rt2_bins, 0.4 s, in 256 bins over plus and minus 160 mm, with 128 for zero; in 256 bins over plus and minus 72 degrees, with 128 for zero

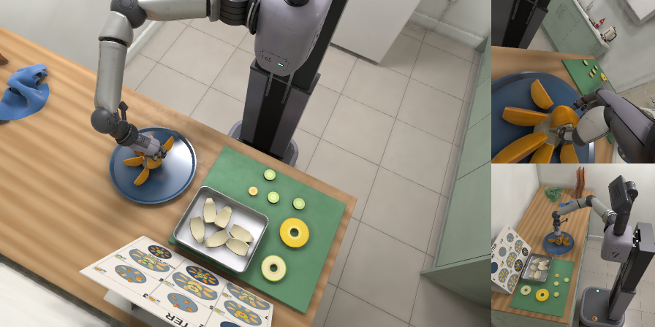R 468 -214 64, 0 0 -100, -25 97 0, 21, tips 13 18 104, 13 66 106, 5 38 54, -8 35 49. Base. Camera 800 160 1016, -42 -11 -90, -44 89 10

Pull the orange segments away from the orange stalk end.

0 128 128 128 128 128 128 225 128 132 128 128 125 127 128 128 128 128 128 128 128 128 128
